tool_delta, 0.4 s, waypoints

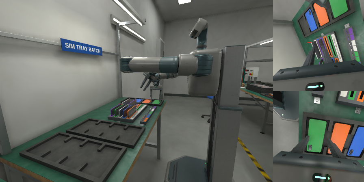R 203 357 1308, -3 100 1, -93 -4 36, 83. L 57 192 1141, -46 82 33, 66 57 -48, 30. Base. Camera 1193, 0 19 98, 100 2 0

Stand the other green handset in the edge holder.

R501507510500500500500 L500500500499500500500 B500500500
